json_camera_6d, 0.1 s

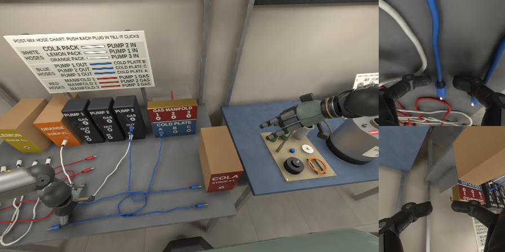R 328 -29 574, -44 14 89, -74 50 -45, 25, tips 0 -22 129, 23 102 130, 0 21 130, -23 101 131. L -507 357 666, -33 61 73, 13 79 -60, 28, tips 0 24 128, 23 -102 129, 0 -22 130, -23 -102 129. Base. Camera 737, 0 -67 -74
{"right": {"position": [0.328, -0.029, 0.574], "rotation": [0.508, 0.852, 0.121, -0.738, 0.504, -0.448], "gripper": 0.025, "thumb": [0.000, -0.022, 0.129], "index": [0.023, 0.102, 0.130], "middle": [0.000, 0.021, 0.130], "ring": [-0.023, 0.101, 0.131]}, "left": {"position": [-0.507, 0.357, 0.666], "rotation": [0.935, 0.101, 0.339, 0.132, 0.790, -0.599], "gripper": 0.028, "thumb": [0.000, 0.024, 0.128], "index": [0.023, -0.102, 0.129], "middle": [0.000, -0.022, 0.130], "ring": [-0.023, -0.102, 0.129]}, "base": [0.000, 0.000, 0.000]}

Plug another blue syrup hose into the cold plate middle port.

{"right": {"position": [0.328, -0.029, 0.574], "rotation": [0.509, 0.852, 0.121, -0.738, 0.505, -0.447], "gripper": 0.025, "thumb": [0.000, -0.022, 0.129], "index": [0.023, 0.103, 0.128], "middle": [0.000, 0.020, 0.131], "ring": [-0.023, 0.103, 0.129]}, "left": {"position": [-0.507, 0.357, 0.666], "rotation": [0.934, 0.095, 0.344, 0.140, 0.789, -0.599], "gripper": 0.027, "thumb": [0.000, 0.023, 0.129], "index": [0.023, -0.102, 0.129], "middle": [0.000, -0.020, 0.130], "ring": [-0.023, -0.103, 0.129]}, "base": [0.000, 0.000, 0.000]}
